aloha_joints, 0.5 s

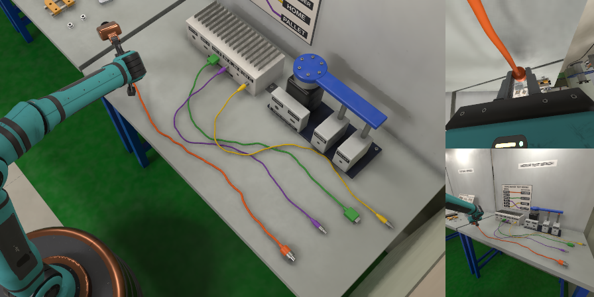R joints -23 10 107 52 50 -89, 692 415 49, 10 70 -71, -99 15 0, 25. Camera 430 -598 1261, 25 39 -89, 80 -59 -3
[-0.402, 0.176, 1.863, 0.914, 0.866, -1.555, 0.22]

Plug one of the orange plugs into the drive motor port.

[-0.411, 0.155, 1.838, 0.761, 0.584, -1.098, 0.00]
